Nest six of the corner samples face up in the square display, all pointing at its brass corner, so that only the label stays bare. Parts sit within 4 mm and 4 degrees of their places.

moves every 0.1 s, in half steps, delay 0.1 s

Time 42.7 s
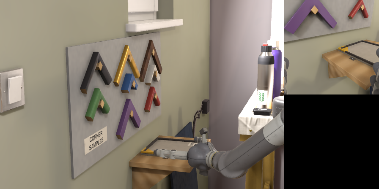C511 R531630663445507583583507555152t500408676i530590678m500590678r470590678e623557558

hold
Rt500498499i500503499m500503499r500503499
Rt500490494i500510495m500510495r500510495
Rt500481487i500518489m500518489r500518489
Rt500476482i500521486m500521486r500521486
Rt500480484i500517488m500517488r500517488
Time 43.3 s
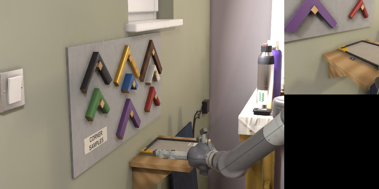C511 R532630663445507583583507555152t500393666i530606669m500606669r470606669e623557558

Ri500513490m500513490r500513490
Ri500507495m500507495r500507495
hold
hold
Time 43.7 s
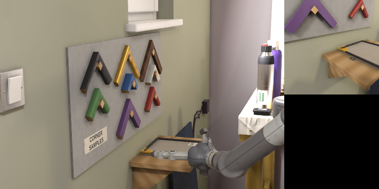C511 R532630663445507583583507555152t500381656i530618661m500618661r470618661e623557558

R500494500
R500482500e500482500
R500466500e500466500
R500454502e502456500
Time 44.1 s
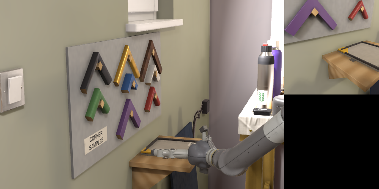C511 R532626663445507583583507555152t500380656i530618660m500618660r470618660e623553558

R500452502e502454500
R500456500e500456500
R500460500e500458500
R500462500e500462500
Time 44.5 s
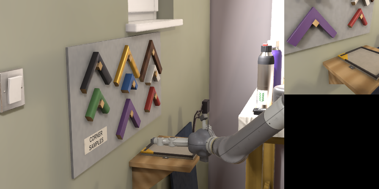C511 R532616663445507583583507555152t500380656i530618660m500618660r470618660e624543558

R500470500e498468500
R500484500e498482501
hold
hold
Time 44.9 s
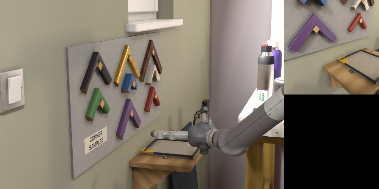C511 R531612663445507583583507555152t500380656i530618660m500618660r470618660e623538558

hold
hold
R498500500495500503500t500503502i500497501m500497501r500497501
R498500500490500506500t500511510i500488508m500488508r500488508
R496498501483502510500t500512510i500487508m500487508r500487508
